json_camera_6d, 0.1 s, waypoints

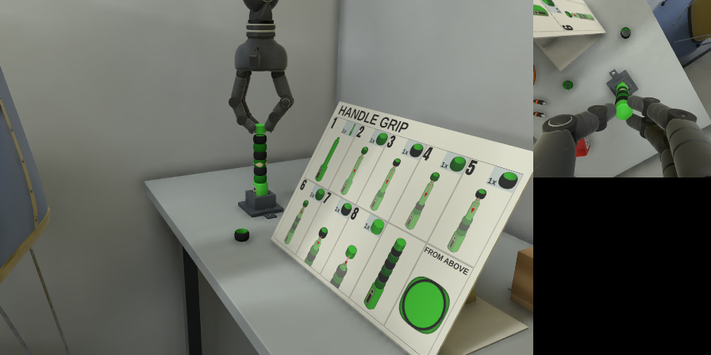R -12 -119 1070, 0 95 32, -98 -7 21, 14, tips 0 -19 175, 15 16 177, -15 17 178. Camera 431, 0 -95 -32
{"arm": {"position": [-0.012, -0.119, 1.070], "rotation": [-0.220, 0.310, -0.925, -0.975, -0.073, 0.208], "gripper": 0.014, "thumb": [0.000, -0.019, 0.175], "index": [0.015, 0.016, 0.177], "middle": [-0.015, 0.017, 0.178]}}

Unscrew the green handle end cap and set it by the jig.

{"arm": {"position": [-0.012, -0.122, 1.071], "rotation": [0.413, 0.294, -0.862, -0.911, 0.130, -0.392], "gripper": 0.000, "thumb": [0.000, 0.003, 0.164], "index": [0.015, -0.001, 0.170], "middle": [-0.015, -0.002, 0.170]}}
